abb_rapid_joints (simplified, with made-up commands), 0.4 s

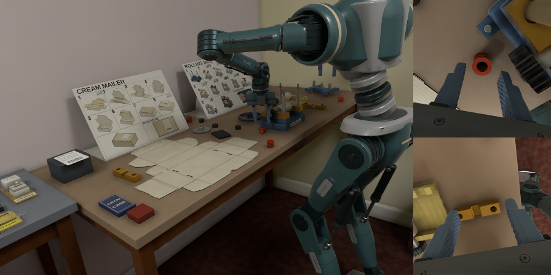R joints 101 73 -107 119 -90 82 -57, 379 -319 162, 0 1 -100, -98 -21 0, 58. L joints 92 45 -120 124 -105 66 -141, 338 170 56, -1 0 -100, -68 -73 1, 41. Torso joints 418. Base. Camera -609 1066 471, 79 -51 -34, -57 -81 -10
T_ROB_R: MoveAbsJ [100.6,73.3,-106.7,119.4,-90.1,82.3,-56.6], v10, fine, tool0;
T_ROB_R: g_MoveTo 58.0;
T_ROB_L: MoveAbsJ [92.3,44.8,-120.3,123.7,-104.8,65.7,-141.2], v10, fine, tool0;
T_ROB_L: g_MoveTo 41.4;
Set_torso [418.5];
Set_base [0.0,0.0,0.0];

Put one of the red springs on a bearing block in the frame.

T_ROB_L: MoveAbsJ [88.4,43.7,-121.7,121.1,-109.1,62.9,-140.6], v80, fine, tool0;
Set_base [-0.1,0.0,0.0];
